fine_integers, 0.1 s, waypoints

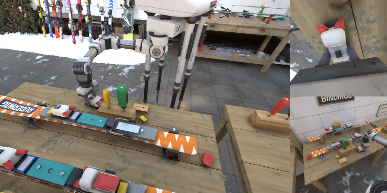R 738 -142 30, 0 0 -100, 98 20 0, 48. Base. Camera 1037 445 604, -61 -41 -67, -58 82 3
73832,-14214,2981,-19898,-24303,86,4758,0,0,0

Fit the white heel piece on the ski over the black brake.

73896,-14143,5550,-19904,-24321,-42,3760,3,-4,-2
